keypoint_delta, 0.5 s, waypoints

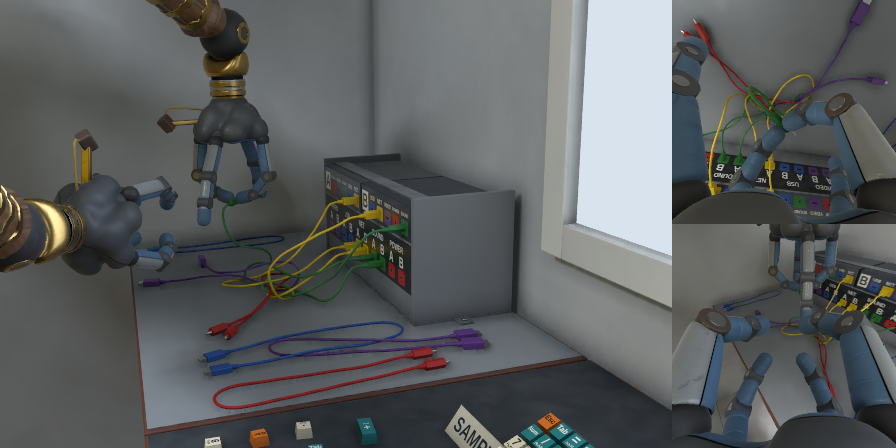R -281 228 1008, 29 18 94, 64 70 -32, 55, tips 0 -37 179, 37 0 179, 0 37 178, -37 0 178. L -181 244 1200, 0 100 -1, -96 1 29, 4, tips 0 11 162, 117 0 177, 0 -12 162, -116 0 177. Base. Camera 1209, -1 23 97, 100 3 0

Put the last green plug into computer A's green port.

R502501502502504498496497501t500500500m500501500r500500500 L501503502505499500496499502t500493495i500500500m501511492r500500500 B500500500
